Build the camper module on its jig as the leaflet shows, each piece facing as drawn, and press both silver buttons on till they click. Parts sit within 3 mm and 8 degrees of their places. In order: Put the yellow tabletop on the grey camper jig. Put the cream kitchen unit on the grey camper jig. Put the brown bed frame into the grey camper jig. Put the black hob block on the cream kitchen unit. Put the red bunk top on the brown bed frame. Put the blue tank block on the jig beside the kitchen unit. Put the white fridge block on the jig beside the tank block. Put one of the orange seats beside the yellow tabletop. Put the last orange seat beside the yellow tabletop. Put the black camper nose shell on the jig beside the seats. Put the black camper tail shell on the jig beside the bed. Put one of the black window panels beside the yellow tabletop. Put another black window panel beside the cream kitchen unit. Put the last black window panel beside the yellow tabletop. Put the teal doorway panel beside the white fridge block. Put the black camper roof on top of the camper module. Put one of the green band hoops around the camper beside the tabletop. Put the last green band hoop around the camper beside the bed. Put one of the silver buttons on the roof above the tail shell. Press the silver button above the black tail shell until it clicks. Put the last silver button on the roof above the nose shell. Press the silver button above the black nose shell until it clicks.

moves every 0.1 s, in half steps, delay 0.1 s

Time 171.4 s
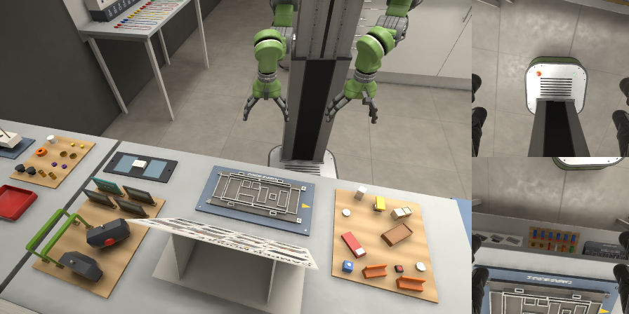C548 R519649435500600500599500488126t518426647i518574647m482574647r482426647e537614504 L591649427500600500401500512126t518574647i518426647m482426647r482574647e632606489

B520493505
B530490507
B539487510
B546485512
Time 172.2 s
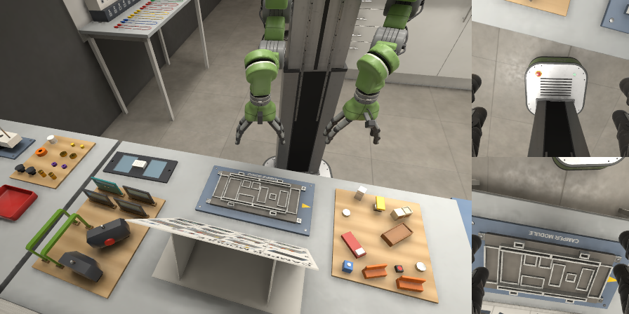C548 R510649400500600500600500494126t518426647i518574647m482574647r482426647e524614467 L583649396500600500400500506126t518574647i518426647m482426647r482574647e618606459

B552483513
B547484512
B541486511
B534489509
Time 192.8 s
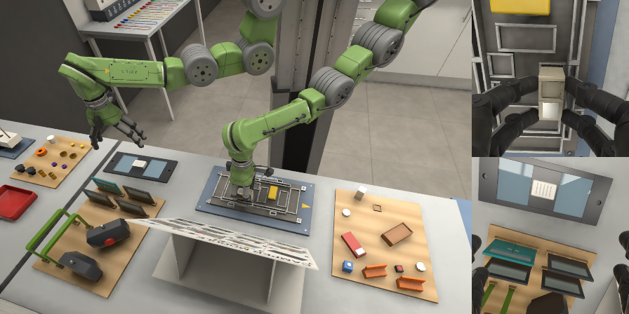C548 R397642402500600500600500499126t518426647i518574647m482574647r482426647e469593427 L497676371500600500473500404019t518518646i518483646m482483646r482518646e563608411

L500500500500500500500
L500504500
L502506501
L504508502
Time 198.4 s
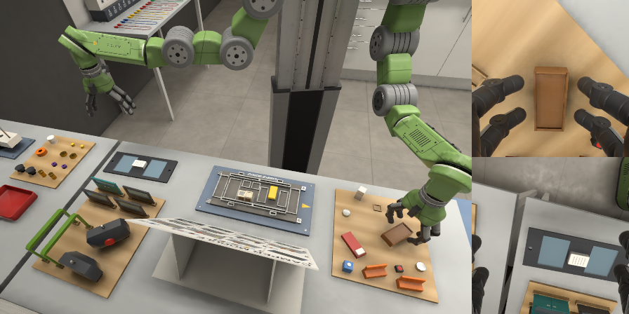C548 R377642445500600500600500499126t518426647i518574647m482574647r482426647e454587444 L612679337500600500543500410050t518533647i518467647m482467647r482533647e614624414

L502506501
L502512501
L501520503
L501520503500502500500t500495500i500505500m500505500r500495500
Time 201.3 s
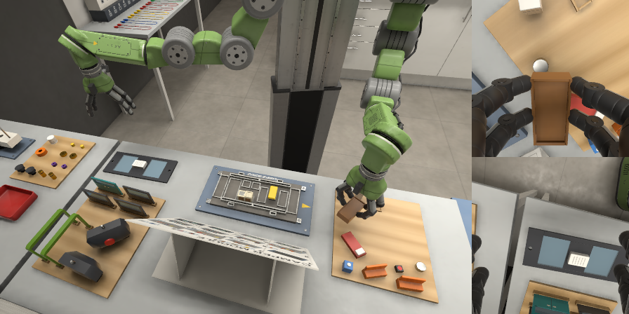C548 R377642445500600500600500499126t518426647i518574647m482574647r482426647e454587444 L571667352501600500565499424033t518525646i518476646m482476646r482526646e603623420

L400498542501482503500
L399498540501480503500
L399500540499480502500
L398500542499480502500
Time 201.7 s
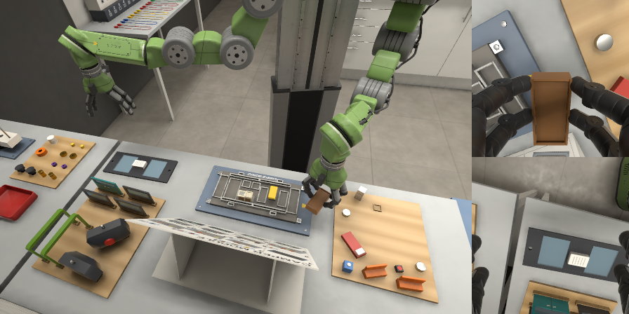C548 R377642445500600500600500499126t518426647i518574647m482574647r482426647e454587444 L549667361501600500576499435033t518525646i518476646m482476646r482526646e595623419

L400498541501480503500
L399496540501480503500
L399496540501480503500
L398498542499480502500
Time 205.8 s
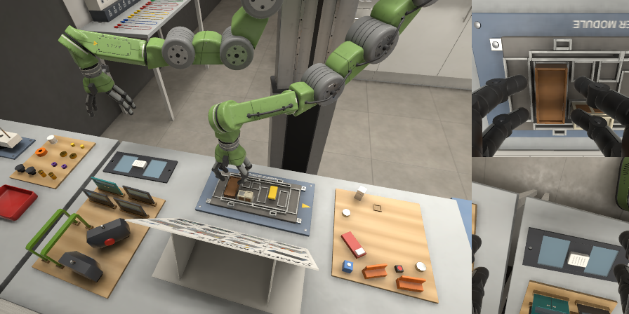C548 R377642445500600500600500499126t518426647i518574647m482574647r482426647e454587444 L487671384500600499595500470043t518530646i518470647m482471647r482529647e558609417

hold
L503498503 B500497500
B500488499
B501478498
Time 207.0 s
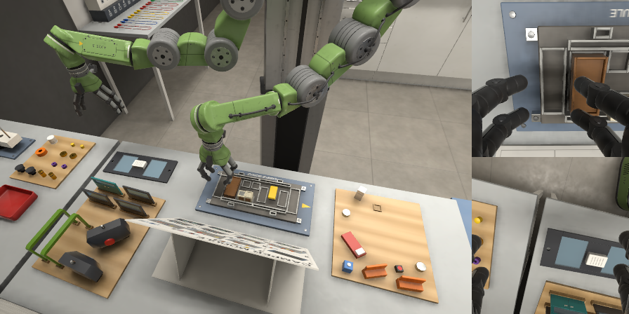C548 R368640446499600500600501499126t518426647i518574647m482574647r482426647e443587445 L477671385499600500595500469043t518530646i518470647m482471647r482529647e547609417

hold
hold
hold
hold
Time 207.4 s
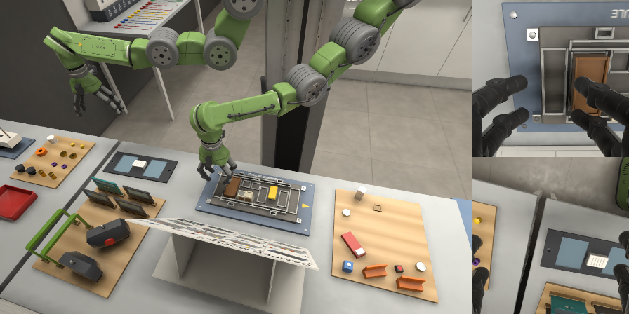C548 R364643446501600500600499499126t518426647i518574647m482574647r482426647e443587445 L474672385501600499595499469043t518530646i518470647m482471647r482529647e546609417

R508490501 L519490497499506502500t500499500i500501500m500501500r500499500
R503494499499500502500 L525486491500514500500t500494500i500507500m500505500r500493500
L543488479500530500500t500490500i500511500
L562490467500546500500t500495500i500505500m500505500
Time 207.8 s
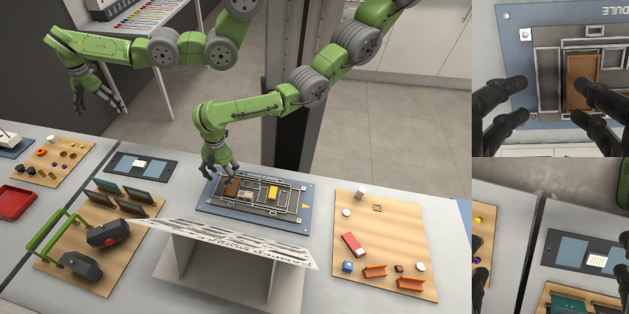C548 R365641446499600500600501499126t518426647i518574647m482574647r482426647e442587445 L479670383500600499592500462036t518526646i518474647m482473647r482526647e550611417

L581494458501556498500t500495500i500505500m500505500r500495500
R504496502 L594496453501564498500m500505500r500496500
L599500451500566500500i500505499m500504499r500496499
R506496502 L599500451500566500500t500494498i500510497m500509497r500491497
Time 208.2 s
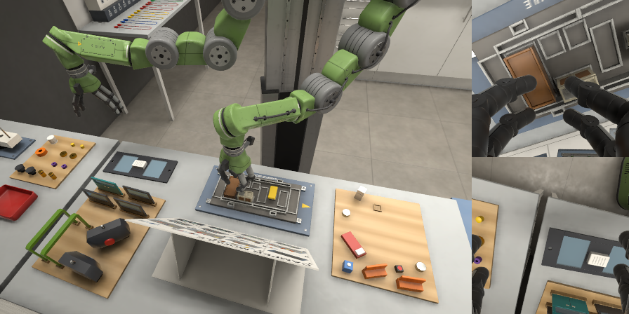C548 R365642446500600500600500499126t518426647i518574647m482574647r482426647e442587445 L499669372499600500563501422022t518519646i518481647m482479647r482520646e563618415

L599500451499566497500t500500501i500501500m500501500r500499500
L597500450499566497500t500501501i500497501r500502501
L595500451501566498500
L595498451499566497500t500501500
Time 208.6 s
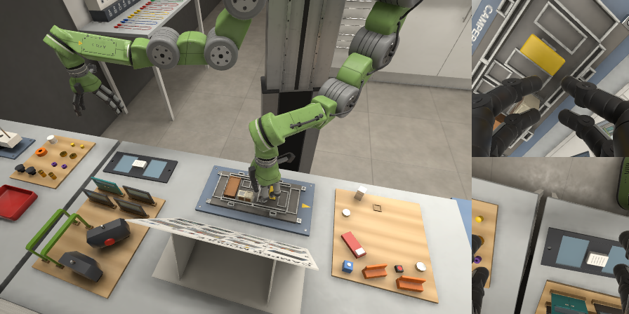C548 R365642446500600500600500499126t518426647i518574647m482574647r482426647e442587445 L520669361499600500518501402021t518519647i518482646m482481646r482519646e575620414

L596500452499566497500
L596500452499566497500
L597500450500568500500
L597498450500568500500
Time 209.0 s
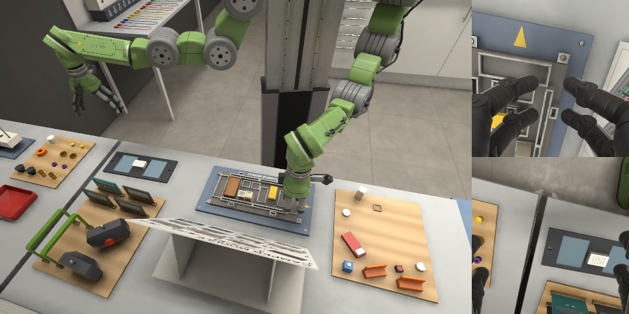C548 R365642446500600500600500499126t518426647i518574647m482574647r482426647e442587445 L540669350499600501469500405022t518519647i518481647m482481646r482519646e583620413

L596498452499566497500
L595498451499566497500
L594500453498566499500
L595500451498566499500
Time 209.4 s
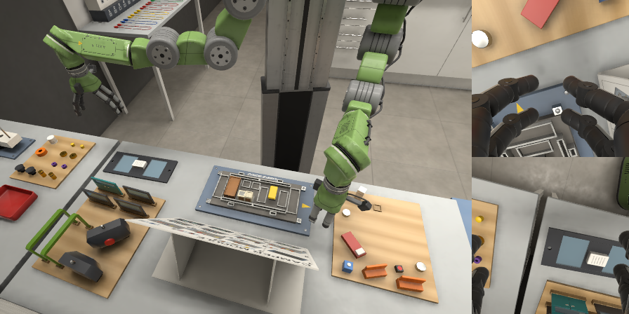C548 R365642446500600500600500499126t518426647i518574647m482574647r482426647e442587445 L558669340500600501432500427022t518519647i518481647m482481646r482519646e589618409

L596500452498566499500
L596498452498568499500
L596498452498568499500
L596500452499566497500
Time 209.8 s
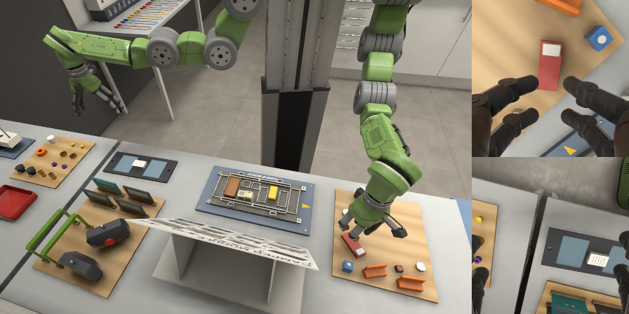C548 R365642446500600500600500499126t518426647i518574647m482574647r482426647e442587445 L581669328500600501403500475022t518519647i518481647m482481646r482519646e596614403

L594508453499564497500
L588518455498562499500
L572536463498552499500
L555550473498538499500
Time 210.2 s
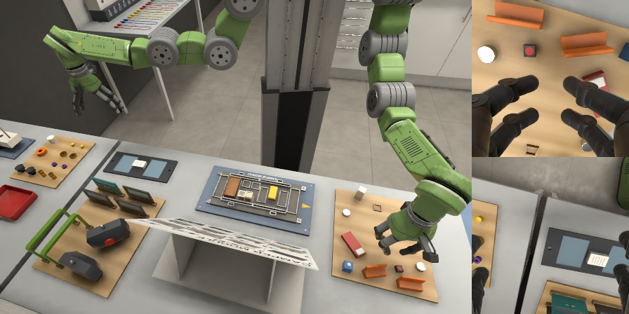C548 R365642446500600500600500499126t518426647i518574647m482574647r482426647e442587445 L598672319500600501401500515022t518519647i518481647m482481646r482519646e601611394

L530544486498520499500
L510530498
L501516503498502499500
hold
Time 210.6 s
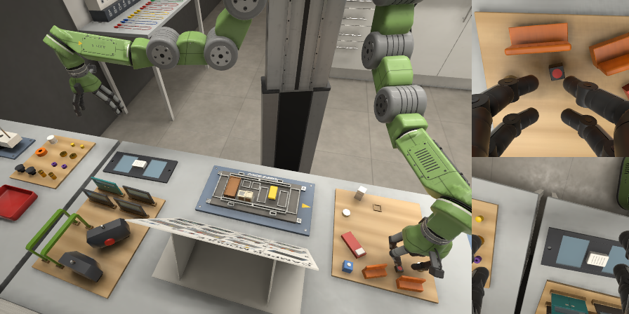C548 R365642446500600500600500499126t518426647i518574647m482574647r482426647e442587445 L603681316501600501404500528022t518519647i518481647m482481646r482519646e603611392

hold
hold
L497504501499498502500
L495508502
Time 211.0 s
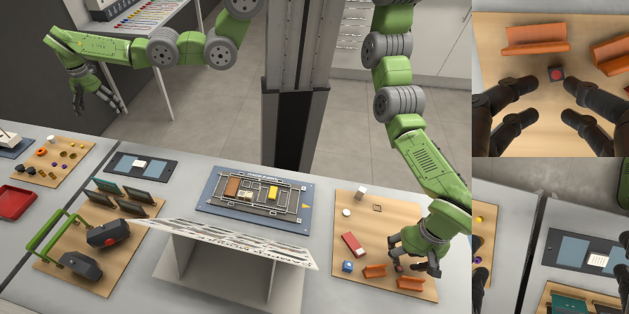C548 R365642446500600500600500499126t518426647i518574647m482574647r482426647e442587445 L603681316501600500404501528022t518519647i518481647m482481646r482519646e603611392

L494514504499498502500
L496520505
L499518502
L500512500t500497500i500503500m500502500r500497500
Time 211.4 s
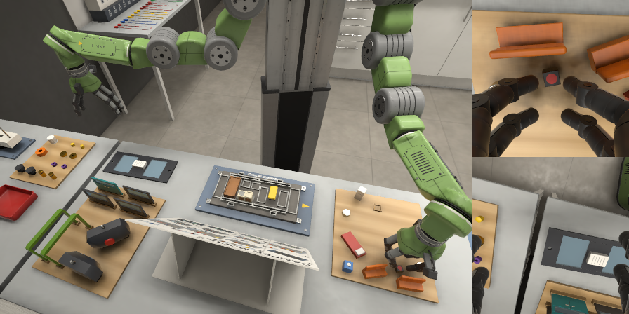C548 R365642446500600500600500499126t518426647i518574647m482574647r482426647e442587445 L602685316500600500404500527022t518519647i518481647m482481646r482519646e602612392

L501508503t500495500i500505500m500505500r500495500
L501504503t500495500i500505500
Lt500495500i500505500m500505500r500495500
Lt500499500i500501500m500505500r500495500
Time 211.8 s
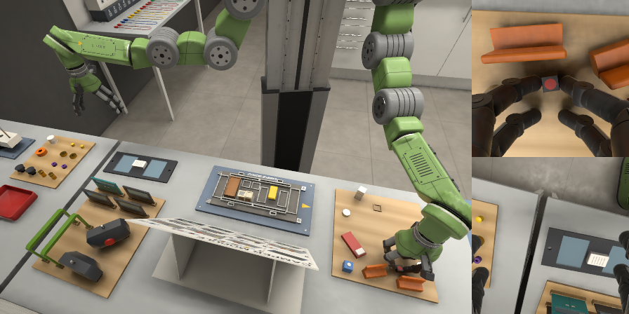C548 R365642446500600500600500499126t518426647i518574647m482574647r482426647e442587445 L601686316500600500404500527014t518515647i518485647m482485647r482514647e602613392

Lm500505500r500495500
Li500500499m500505500r500495500
Lm500505500r500495500
Lm500505500r500495500
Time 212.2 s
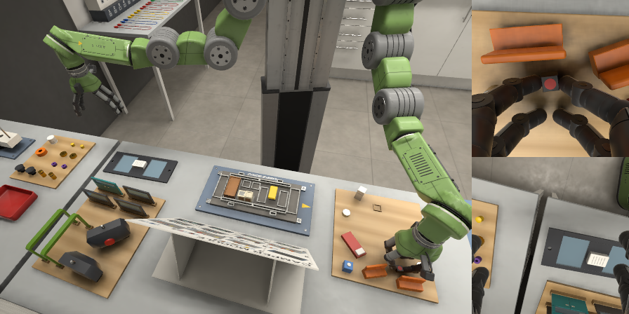C548 R365642446500600500600500499126t518426647i518574647m482574647r482426647e442587445 L601686316500600500404500527015t518515647i518484647m482491647r482509647e602613392

Lt500498499i500502499m500501499r500499499
Lt500494498i500507498m500505497r500495497
Lt500491497i500512496m500509495r500490495
Lt500490496i500514494m500512494r500488494
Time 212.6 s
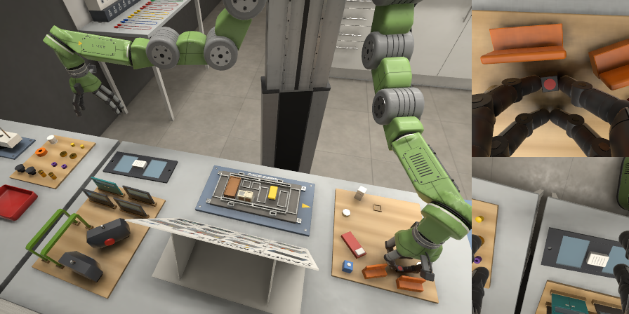C548 R365642446500600500600500499126t518426647i518574647m482574647r482426647e442587445 L601686316500600500404500527012t518513647i518485646m482493646r482506646e602613392

Li500514495m500511495
Lm500511495
hold
L501488503
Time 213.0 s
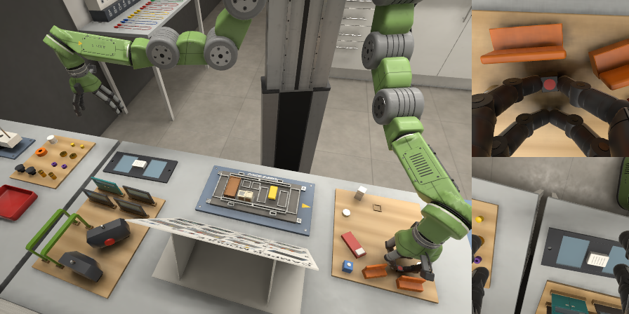C548 R365642446500600500600500499126t518426647i518574647m482574647r482426647e442587445 L601686316500600500404500527011t518513646i518485646m482494645r482505645e602613392

L497476507
L479470524
L459468541
L441474558500502500500
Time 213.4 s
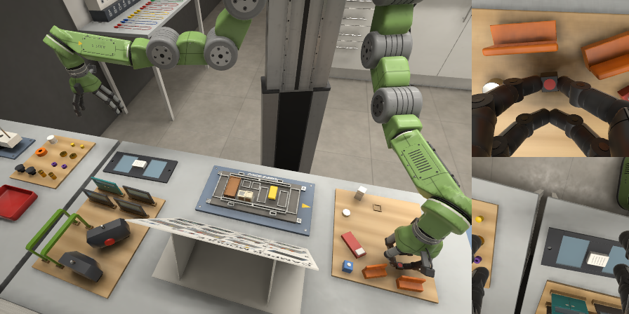C548 R365642446500600500600500499126t518426647i518574647m482574647r482426647e442587445 L597681320500600500404500527011t518513646i518485646m482494645r482505645e601614398

L429480566
L425486570502502501500
L425488570502502501500
L423490570502502501500
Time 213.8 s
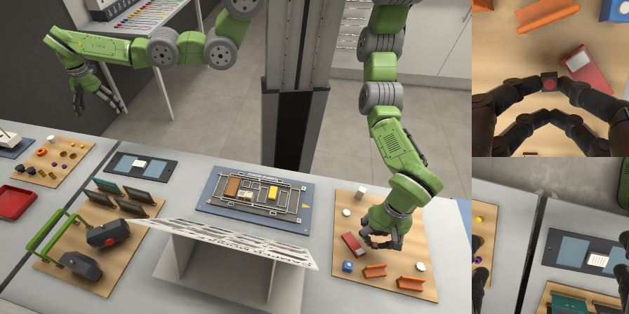C548 R365642446500600500600500499126t518426647i518574647m482574647r482426647e442587445 L583677333500600499404500529011t518513646i518485646m482494645r482505645e596618411

L422488567502504501500
L421488564
L418488561
L414488559502502501500
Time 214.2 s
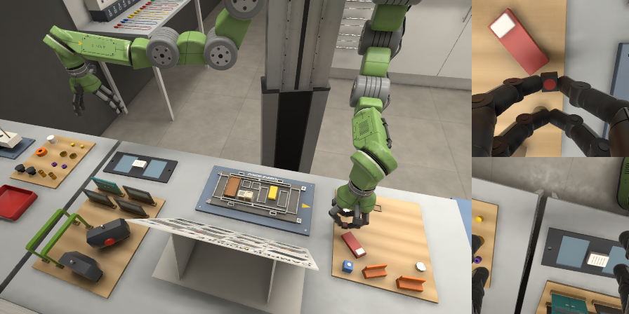C548 R365642446500600500600500499126t518426647i518574647m482574647r482426647e442587445 L565675347500600499405500531011t518513646i518485646m482494645r482505645e593619420

L412486554
L410486549501502503500
L409488546501504503500
L409488542
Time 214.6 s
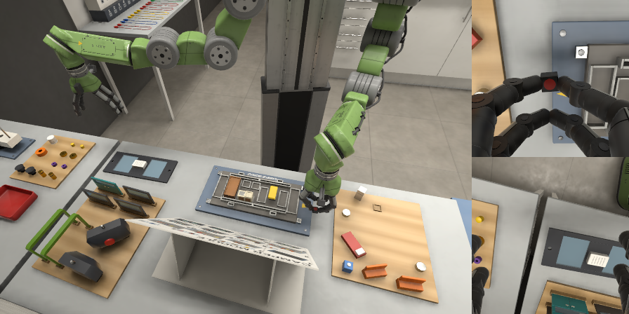C548 R365642446500600500600500499126t518426647i518574647m482574647r482426647e442587445 L546672358500600499405500532011t518513646i518485646m482494645r482505645e588619422

L406486537
L405486536502502501500
L404486533
L404486533499504502500
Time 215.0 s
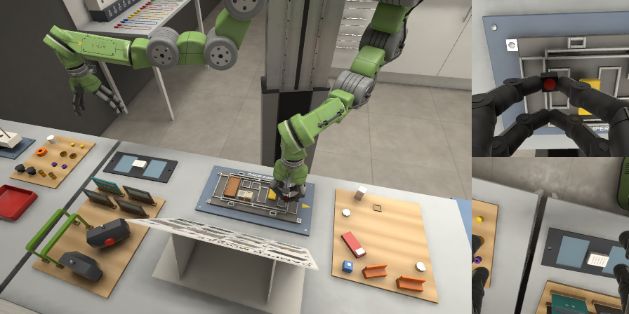C548 R365642446499600500600501499126t518426647i518574647m482574647r482426647e442587445 L522669367501600500406501534011t518513646i518485646m482494645r482505645e578616419

L406488532
L416500530
L432512523501502503500
L461520514
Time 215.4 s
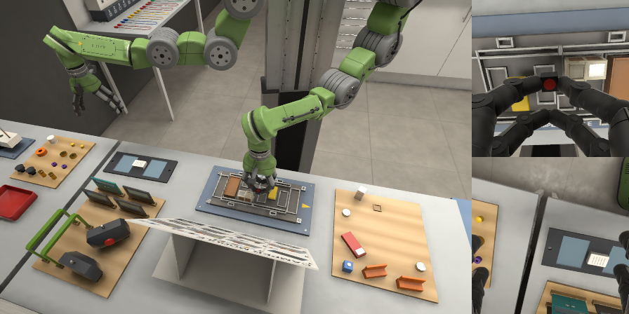C548 R365642446500600500600500499126t518426647i518574647m482574647r482426647e442587445 L505669372501600500407501536011t518513646i518485646m482494645r482505645e567613417

L490520504
L502514501
hold
hold
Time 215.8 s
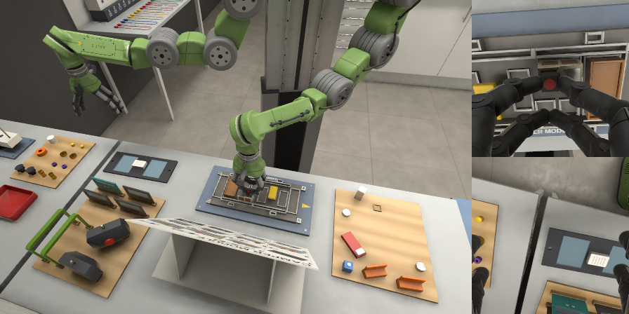C548 R365642446500600500600500499126t518426647i518574647m482574647r482426647e442587445 L502672373500600500407500536011t518513646i518485646m482494645r482505645e566614417

hold
L501500503
L503502503
L503504503
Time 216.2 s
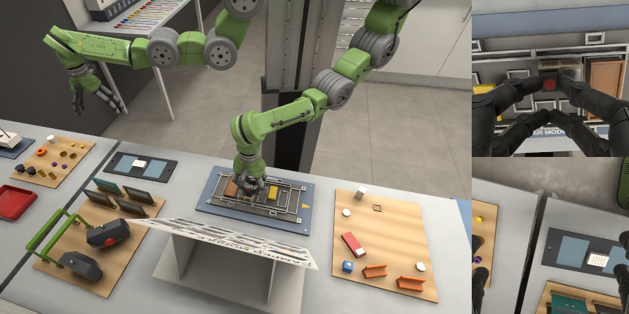C548 R365642446500600500600500499126t518426647i518574647m482574647r482426647e442587445 L502673374500600500407500536011t518513646i518485646m482494645r482505645e566614417

L503508503502498501500
L503506503
L502504501500500500500
hold
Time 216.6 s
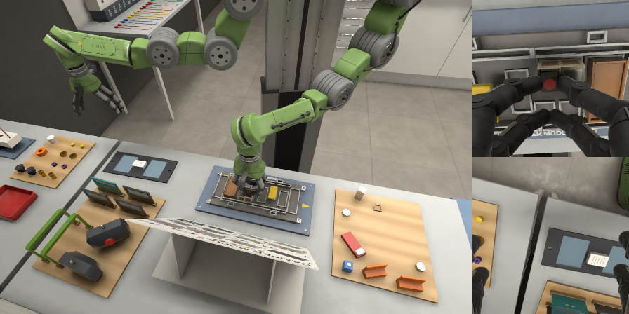C548 R365642446500600500600500499126t518426647i518574647m482574647r482426647e442587445 L502674374500600501407499536011t518513646i518485646m482494645r482505645e566614417

hold
hold
Lt500496499i500507498m500506498r500495498
Lt500501500i500501500m500501500r500499500
Li500499500m500499500r500501500
